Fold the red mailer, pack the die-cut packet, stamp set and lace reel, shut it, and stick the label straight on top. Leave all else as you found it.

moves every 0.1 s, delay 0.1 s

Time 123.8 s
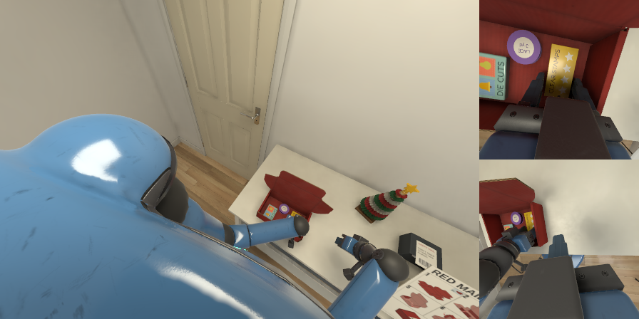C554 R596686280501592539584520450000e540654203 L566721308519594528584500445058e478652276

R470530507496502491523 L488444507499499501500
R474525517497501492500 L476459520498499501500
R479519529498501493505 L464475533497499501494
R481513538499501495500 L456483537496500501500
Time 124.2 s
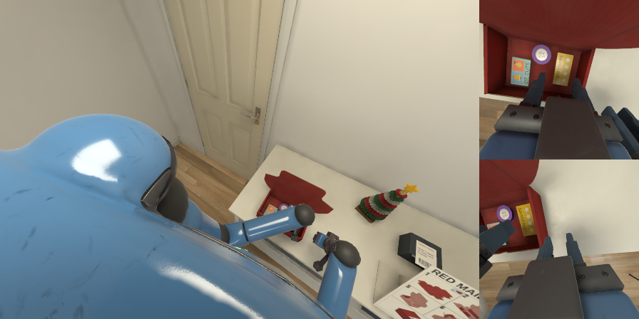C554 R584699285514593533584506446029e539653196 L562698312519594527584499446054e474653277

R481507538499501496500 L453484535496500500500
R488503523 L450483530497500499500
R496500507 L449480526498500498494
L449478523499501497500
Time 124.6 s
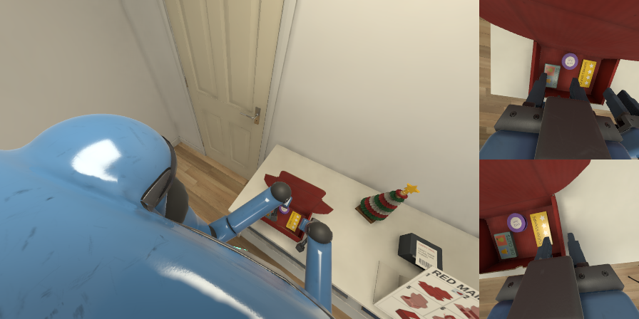C554 R576703298521593531583499445034e544654202 L541690326520596521584495446048e463654274

L452477524499501495487
L460477533500501492500
L469478544502500489487
L475480552504499488500
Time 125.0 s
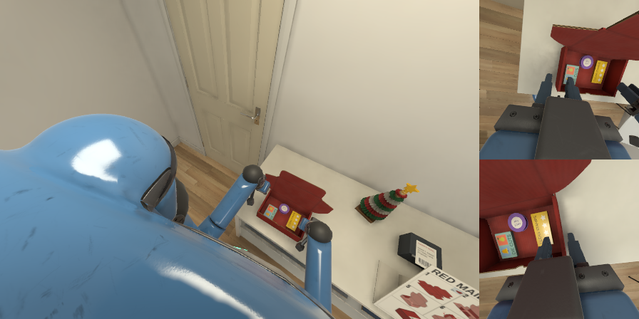C554 R576703299521593531583500445034e545654204 L521681339528594519582487444029e457654271

L479483555504498488491
L485494554501499490500
L494507548497501494495
L512525530491504500500
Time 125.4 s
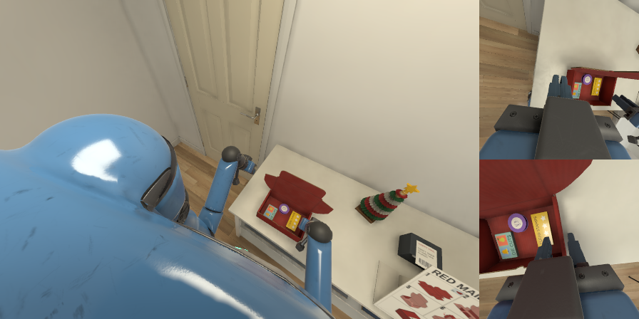C554 R576703299521593531583500445034e544654203 L512674362544587523579474445004e461654279

L529539512484506505500
L539542498480507508500
L542535490478507507500
L543522486476505503500
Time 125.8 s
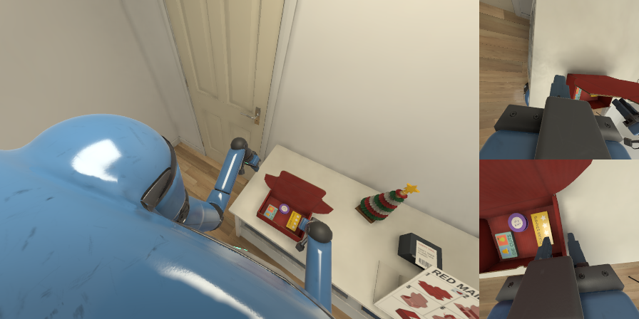C554 R576703299521593531583500445034e545654203 L522689370541591499576465445000e469650297

L540509486476502499500
L523502491485501498500
hold
L499499499
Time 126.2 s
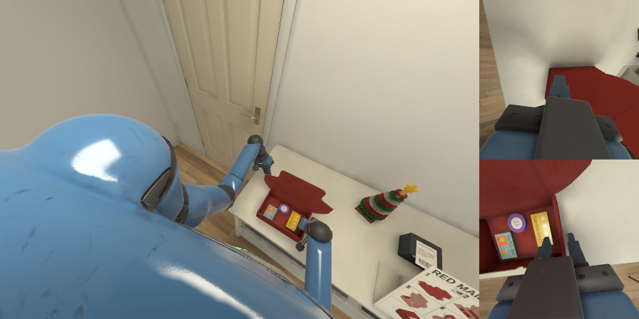C554 R576703299521593531583500445034e544654203 L538695364539587469574451454000e478643311

L499499499
hold
R500500500
R501500500
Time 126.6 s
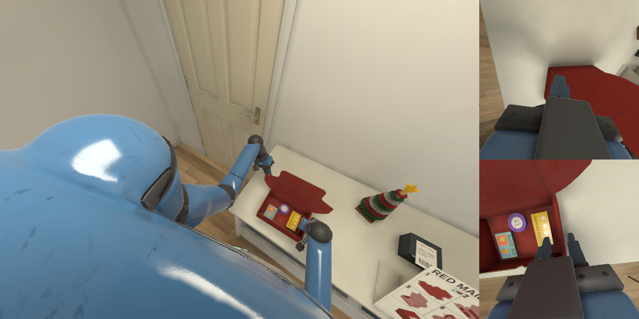C554 R576703299521593531583500445034e545654203 L538695364539587469574450454000e479644311

R502500500 L501501501
R501500499
hold
hold
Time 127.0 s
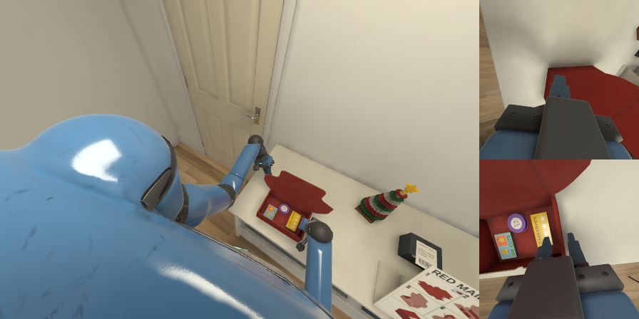C554 R577703299521593531583500445034e544654203 L538695364539587469574450454000e479643311

hold
R505518507500499500500 L499500498
R510534513 L498500497500499500500
R509532512 L498500497
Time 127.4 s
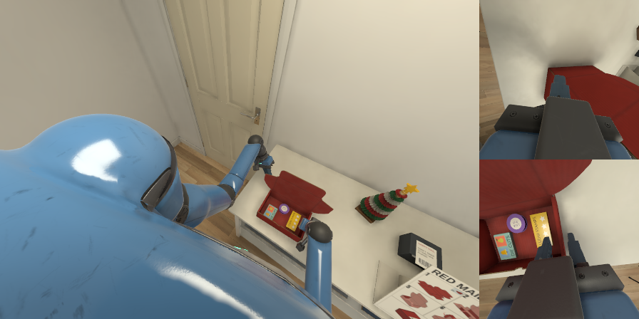C554 R577706300520593531584500445034e545654205 L538695364539587469574450454000e479644311

R506521508500499500466 L498500497
R503511504
hold
hold
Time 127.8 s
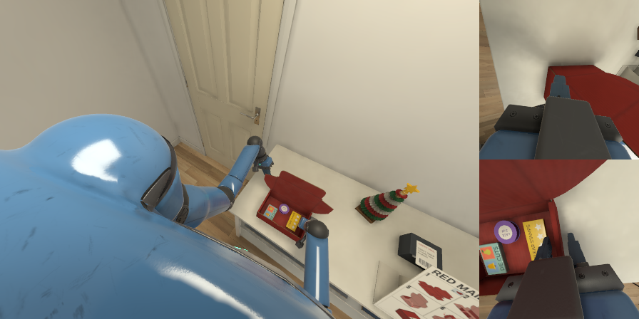C554 R580717304520593531584500446034e546654209 L537696363540587469574450455000e478644309

hold
hold
L500500499
R500503500 L497500496
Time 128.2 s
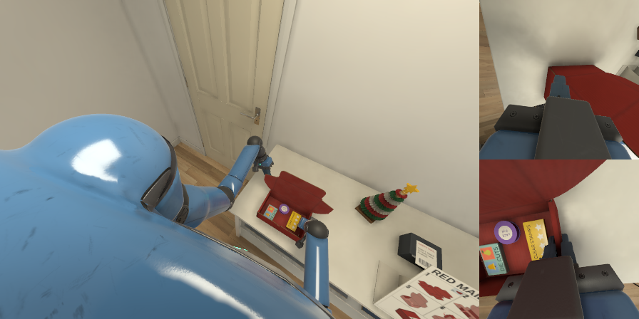C554 R580717304520593531584500446013e546654209 L537695363540587469574450455000e478645309

R500506500 L494499492
L489498486503500501500
L487499483507500502500
L491500485510499502500
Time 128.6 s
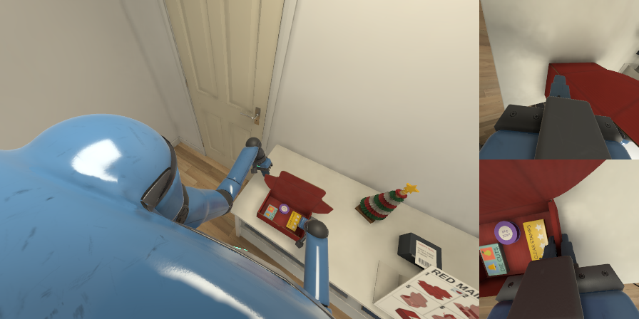C554 R581717304520593532584500446013e546654210 L535695360539587471574451454000e476647306

L496500489512499502500
L499499491513500502500
L499499491512499501500
R500506499 L499500491512499501500
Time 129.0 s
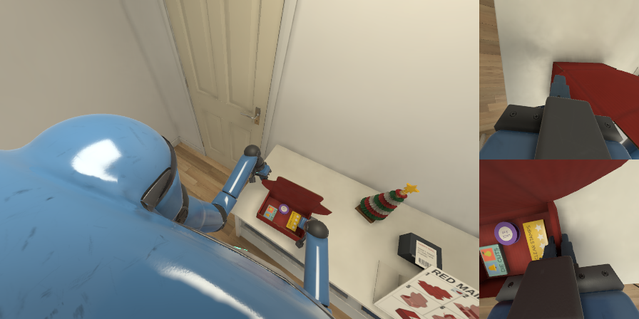C554 R581717304520593532584500446013e546654210 L532694354537593490576464446000e470652290

L499500491512499502500
L502500490513498502500
L504500489515497502500
L505500488515496503500
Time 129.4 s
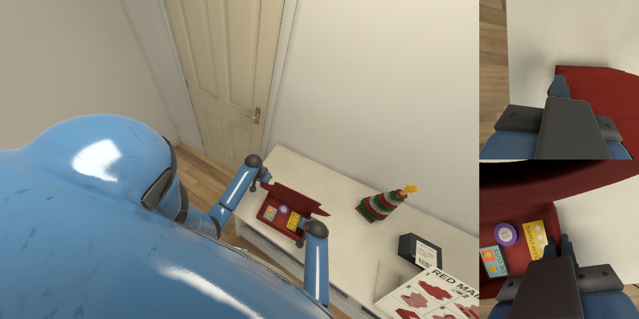C554 R581717304520593532585500447013e546654209 L531694350535593507578475443000e466654282

L506501488515496503500
L506501489516496503500
L508502488515496503500
L517504485511496503500
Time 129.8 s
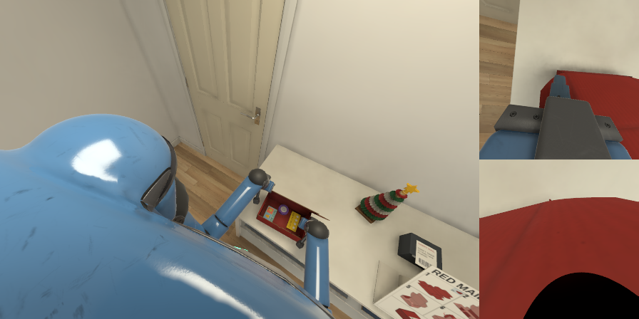C554 R582717304520592532585500447013e547654209 L533693346531590531582491443000e459654272

L527508482506496504500
L534511483503497504500
R502501503500500501500 L502503502500499501510
R502501502500500500500 L502502502500499501505
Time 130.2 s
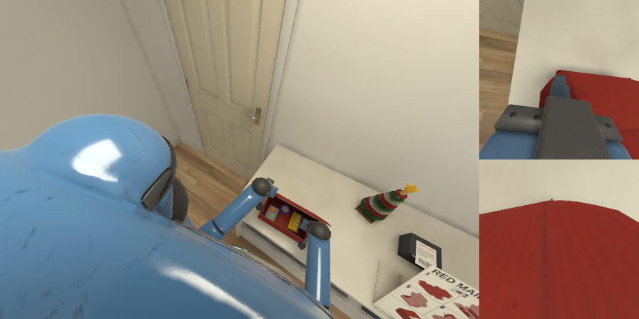C554 R583717303521593531585499447015e547654209 L536690343533586540582495443000e457654270

hold
R499501502 L501502500501498503500
hold
hold
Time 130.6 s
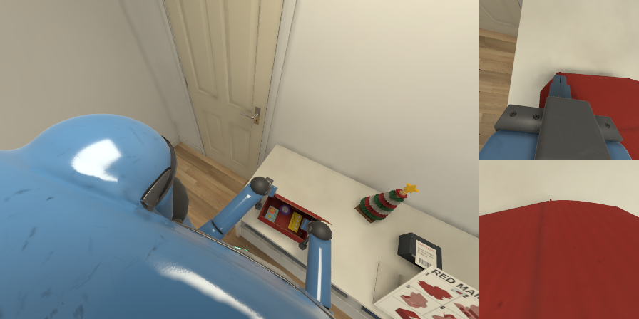C554 R583717303520593532585499448014e546654209 L534690343533586539582495443000e455654269

hold
L501505504493499501527
L500507508485500500520
L499507511482501500500
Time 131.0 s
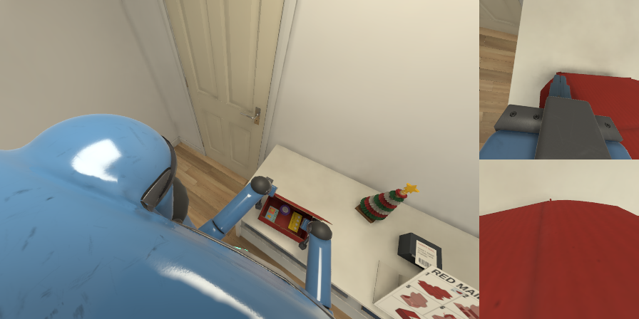C554 R583717303520593532585499448014e546654209 L534690344533587536582493443000e457654271

L498506511482501500508
L497505511482501499500
L497504511483502499495
L498504511483502499500
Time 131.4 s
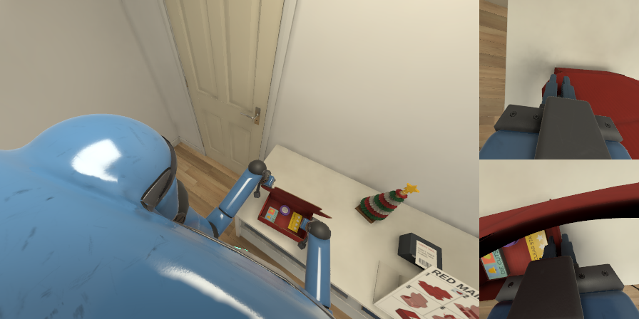C554 R583717303521593532585499447013e546654209 L533693348534593510581476446013e465654280

L498504511482501498494
L498505512482501498500
L498505512483500499500
L498506513483500499500
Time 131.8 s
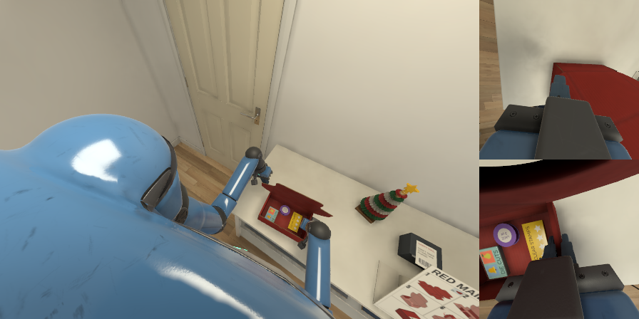C554 R583717303521593532585499447013e546654209 L533695353537592484579460452000e471651294

L499507514483500499500
L500508515483499499500
L500508514484498499500
L500505509490499499500
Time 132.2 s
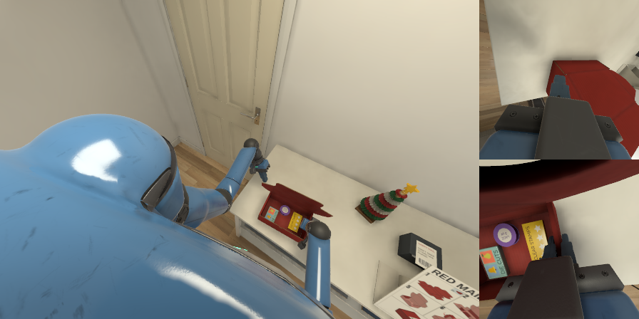C554 R583717303521593532585499447013e546654209 L532699360539582458578447467000e477643314

hold
hold
hold
hold
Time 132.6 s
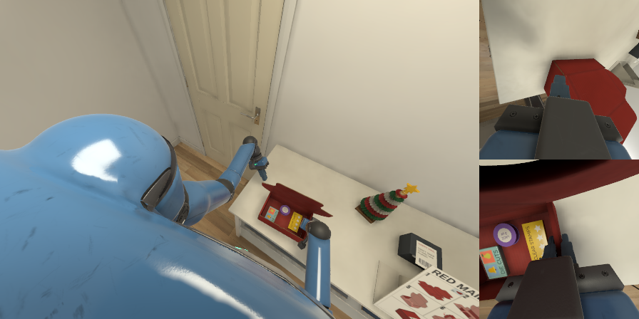C554 R583717303521593532585499447013e546654209 L532699362539579454578444471000e478641316

hold
L499501500
hold
L499500501
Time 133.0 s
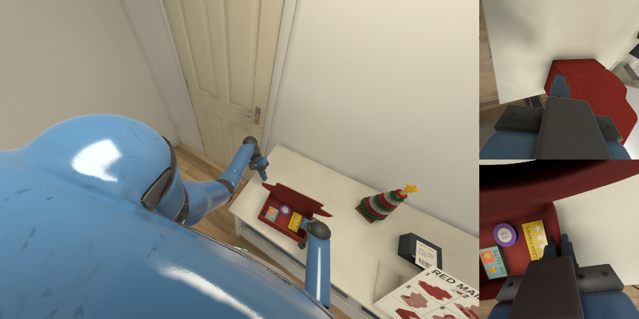C554 R583717303521593532585499447013e546654209 L532700361539580454578444471000e478641316

hold
hold
hold
R500504499 L505505493501499497500
R500506499 L510510486503499495500
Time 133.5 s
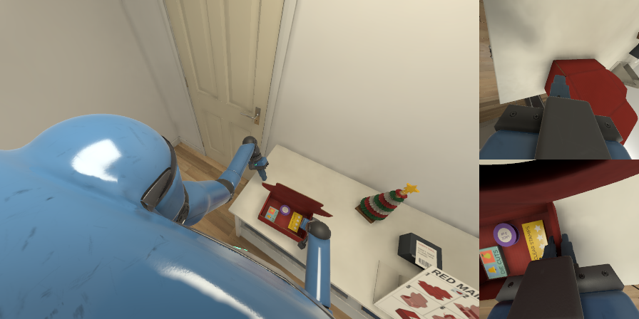C554 R583717303521593532585499447013e546654209 L532700362539580454578444471000e478641316

L512512483503499494500
L511511485503499493500
L506507488
L499503491
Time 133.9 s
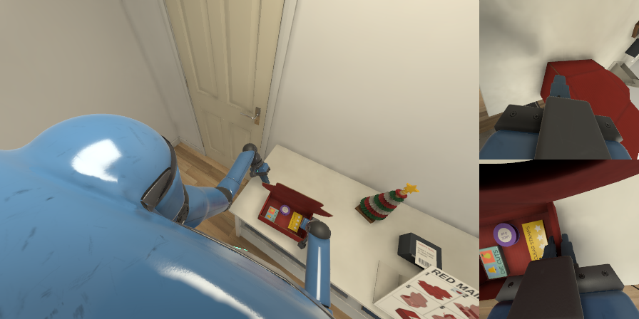C554 R583717304521593532585499447013e546654210 L536704356547578458573439469000e476646309

L494501491
L491502489501499499500
L494501487503499496500
L498501484506500494500
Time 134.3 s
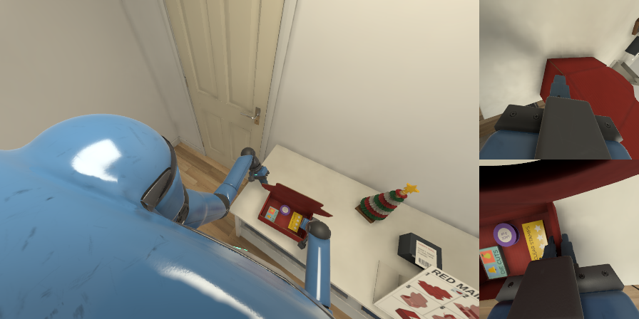C554 R583717303521593532585499447013e546654209 L534705351549577460572438469000e473648303

L502500482508501492500
L505499482509501491500
L504499488506500494500
hold
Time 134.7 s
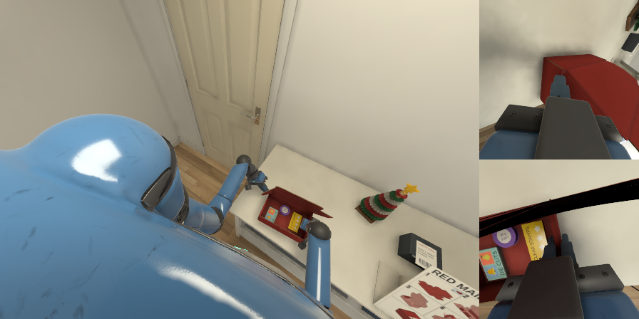C554 R583717303521592532585499448013e546654209 L534705344558576469565435461000e468652290

hold
hold
L503499497501498499500
L504498492504496498500
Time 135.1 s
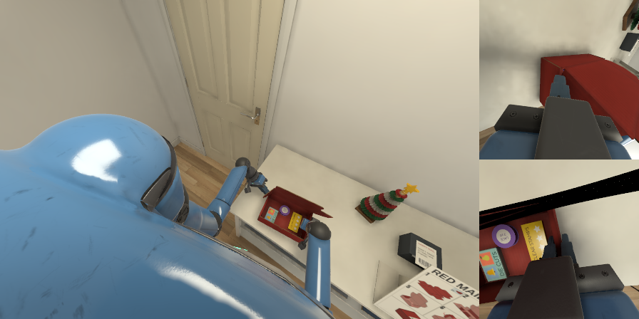C554 R583717303521592532585499448014e546654209 L534705343559575471564434461000e467653288

L502498481507497496500
L500499473510500494500
L503500479511501494500
L508500490511501494500
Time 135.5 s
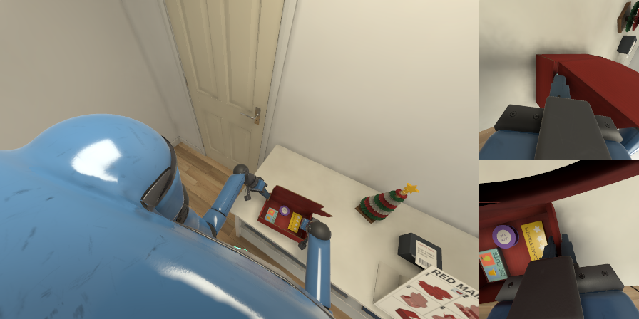C554 R583717303521592532586499448014e546654209 L534704337564574481562435456000e461654276

L511501496512501495500
L511501498512501496500
L512500499512500498500
L513499501513499500500
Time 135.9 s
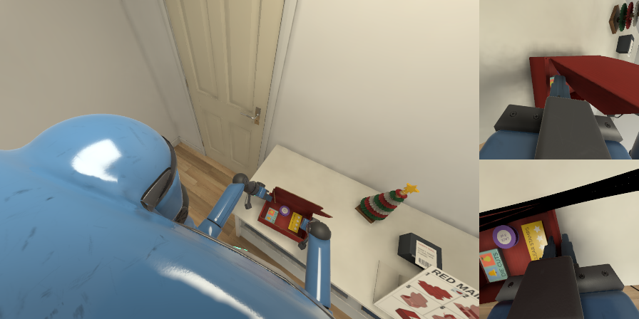C554 R583717303521592532585499448014e546654209 L538704334569572494557440444000e457654269

L514499502514498500500
R500506500 L514499503515498500500
L516498508515497502500
L520497511513496503500
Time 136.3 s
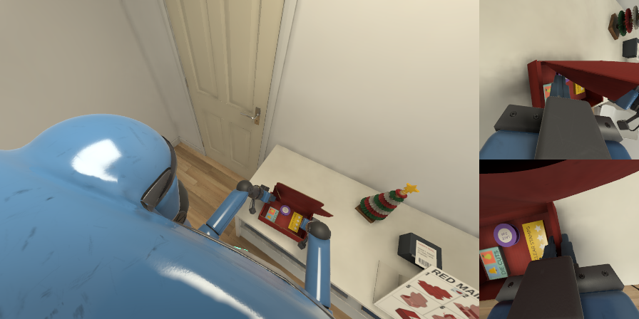C554 R583717303521592532585499447013e546654209 L542704335569571511559453435000e454654265

L524494508508496505500
L525493504503496506500
L518494506498498505500
L510498508494500504500
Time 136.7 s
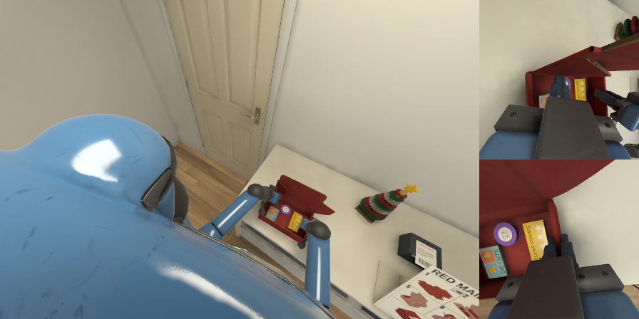C554 R583717303521592532584499446013e546654209 L552701338562575525567466434000e457654271

hold
hold
hold
hold
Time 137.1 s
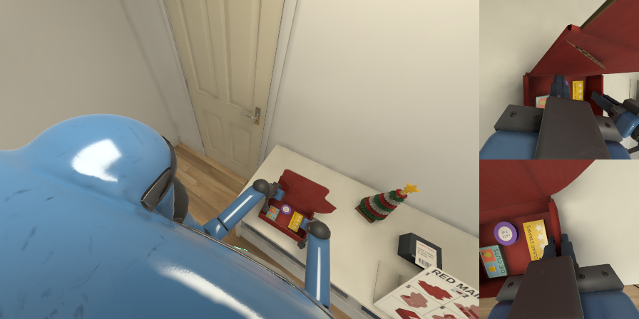C554 R583717303521592532584499446013e546654209 L554701339560577521567465435000e460654273

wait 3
L499501501499500500500
L486503499497503495500
L473505496494506491500
L474503495489505493500
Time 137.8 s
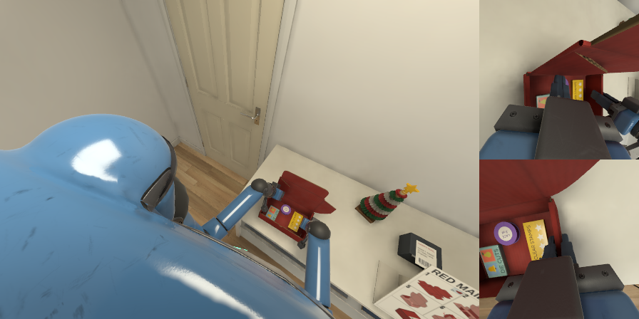C554 R583717303521592532584499446013e546654209 L551701339563576518565462435000e458654272

L483500496485504497500
L488500496484504499500
L489500496484504499500
L490498499486503501500
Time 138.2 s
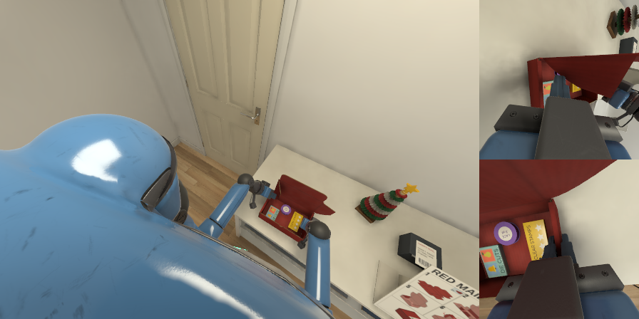C554 R583717303521592532584499446013e546654209 L541702336569572496557443441000e459654272

L490497502487501504500
L491497503488500505500
L491498502490500506510
L492499499498498508508
